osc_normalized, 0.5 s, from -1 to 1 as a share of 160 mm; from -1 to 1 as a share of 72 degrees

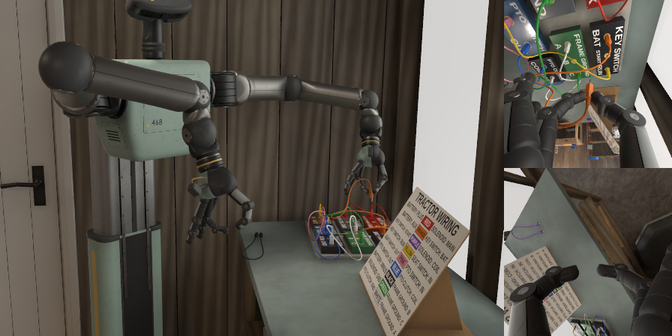R 501 -130 235, 37 9 -93, -88 -28 -38, 22, tips 0 -21 129, 23 103 129, 0 19 130, -23 102 129. L 412 608 195, 27 -37 -89, 87 48 7, 4, tips 0 12 144, 23 -79 145, 0 -9 146, -23 -79 144. Base. Camera 1336 -970 606, -67 72 -19, 73 68 1

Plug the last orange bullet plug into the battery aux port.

[-0.005, 0.000, 0.004, 0.000, 0.000, 0.000, 0.64, 0.000, 0.000, 0.000, 0.000, 0.000, 0.000, 0.000, 0.000, 0.000, 0.000, 0.000, 0.000, -0.118, 0.519, -0.123, -0.031, 0.110, 0.420, 1.00, 0.000, 0.000, 0.000, 0.000, 0.000, 0.000, 0.000, 0.000, 0.000, 0.000, 0.000, 0.000, 0.000, 0.000, 0.000]
